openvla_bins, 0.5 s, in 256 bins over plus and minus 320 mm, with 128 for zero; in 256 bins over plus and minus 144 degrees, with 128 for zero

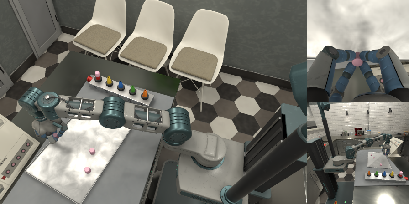R -444 150 1000, -6 61 79, -94 24 -25, 18, tips 0 -19 157, 18 0 156, 0 18 157, -19 0 157. Base. Camera 993, 5 -60 -79

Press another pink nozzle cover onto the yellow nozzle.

149 85 127 128 128 128 5 128 129 127 126 128 126 128 126 126 130 128 126 128 128 128
